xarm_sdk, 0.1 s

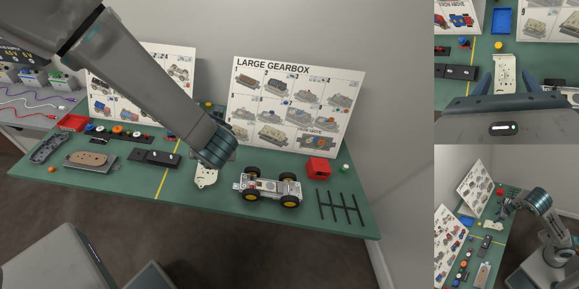R 536 112 102, 42 40 -81, 66 -75 -3, 68. Camera 266 -129 550, 51 42 -75, 67 -74 5
arm.set_servo_cartesian([535.7, 111.7, 101.9, -178.1, -35.5, 40.1])
arm.set_gripper_position(526)

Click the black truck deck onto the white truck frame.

arm.set_servo_cartesian([520.8, 143.2, 100.6, -178.1, -37.3, 55.6])
